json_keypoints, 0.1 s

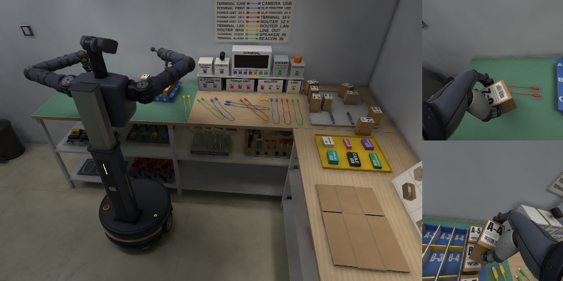R 696 -144 229, 24 19 -95, 92 -34 17, 75, tips 15 3 125, 23 94 126, 6 92 125, -10 43 56, -22 41 51. L 491 355 233, 17 -19 -97, -73 -68 0, 48, tips 15 -15 124, 23 -78 125, 7 -78 125, -10 -43 56, -22 -42 51. Base. Camera -1181 -889 1091, 76 18 -62, 21 -98 -3
{"right": {"points": [667.6, -166.8, 343.1, 652.4, -128.0, 220.9, 740.3, -160.8, 236.6], "thumb": [14.9, 3.2, 124.8], "index": [23.5, 94.3, 125.7], "middle": [5.9, 92.4, 125.4], "ring": [-9.7, 43.3, 55.5], "little": [-22.1, 41.5, 50.6]}, "left": {"points": [470.1, 377.9, 348.6, 465.8, 332.3, 232.6, 515.4, 378.3, 232.4], "thumb": [15.2, -15.0, 123.9], "index": [23.5, -77.7, 125.3], "middle": [6.8, -77.8, 125.2], "ring": [-10.1, -43.1, 55.9], "little": [-21.9, -41.9, 51.1]}, "base": [0.0, 0.0, 0.000]}

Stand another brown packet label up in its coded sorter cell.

{"right": {"points": [702.9, -137.9, 340.5, 689.6, -102.5, 219.7, 767.5, -118.4, 233.3], "thumb": [15.8, 29.0, 122.6], "index": [23.1, 85.3, 126.7], "middle": [5.1, 78.4, 123.8], "ring": [-9.9, 42.7, 55.6], "little": [-21.8, 41.5, 50.5]}, "left": {"points": [478.1, 364.8, 349.2, 473.2, 324.1, 233.3, 517.7, 353.3, 233.4], "thumb": [16.7, -40.0, 118.3], "index": [22.7, -64.6, 123.3], "middle": [6.3, -65.6, 122.0], "ring": [-10.2, -43.4, 55.7], "little": [-21.2, -41.0, 51.8]}}
